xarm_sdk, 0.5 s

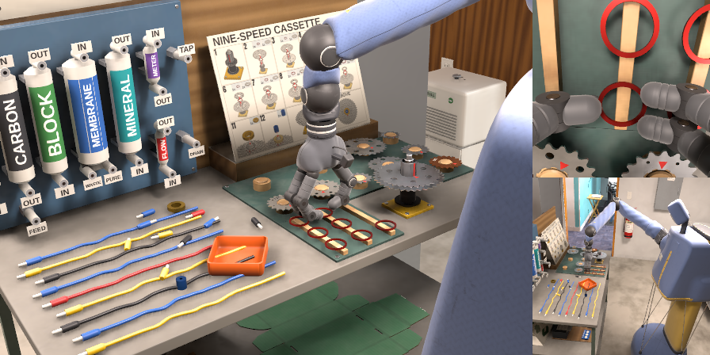R 689 -342 837, 0 0 -100, 20 98 0, 30, tips 0 -28 158, 15 25 160, -15 25 160. Camera -172 675 1521, 65 -64 -41, -72 -69 -5
arm.set_servo_cartesian([688.7, -342.4, 837.1, 179.8, -0.2, 168.4])
arm.set_gripper_position(168)
arm.move_thumb(0.0, -27.8, 158.1)
arm.move_index(15.2, 24.6, 159.7)
arm.move_middle(-15.2, 25.0, 159.7)

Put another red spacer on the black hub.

arm.set_servo_cartesian([680.9, -353.1, 884.5, 179.9, -0.2, 168.4])
arm.set_gripper_position(83)
arm.move_thumb(0.0, -25.6, 157.5)
arm.move_index(15.2, 22.9, 159.5)
arm.move_middle(-15.2, 23.3, 159.5)
